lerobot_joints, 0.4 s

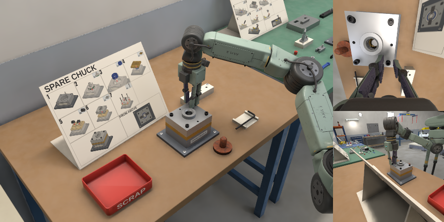R joints 41 116 -85 76 -66 101 124, 788 5 116, 0 0 -100, 100 6 0, 24. Torso joints 565. Base. Camera 81 730 880, 59 -51 -63, -66 -75 -1
{"j1.pos": 41.2, "j2.pos": 115.9, "j3.pos": -85.2, "j4.pos": 75.8, "j5.pos": -65.7, "j6.pos": 100.5, "j7.pos": 124.4, "grip.pos": 20, "t1.pos": 564.7, "forward.pos": 0.0, "left.pos": 0.0, "turn_left.pos": 0.0}

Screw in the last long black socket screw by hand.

{"j1.pos": 40.0, "j2.pos": 113.3, "j3.pos": -80.0, "j4.pos": 74.0, "j5.pos": -69.6, "j6.pos": 105.3, "j7.pos": 75.6, "grip.pos": 20, "t1.pos": 564.7, "forward.pos": 0.1, "left.pos": -0.1, "turn_left.pos": 0.0}
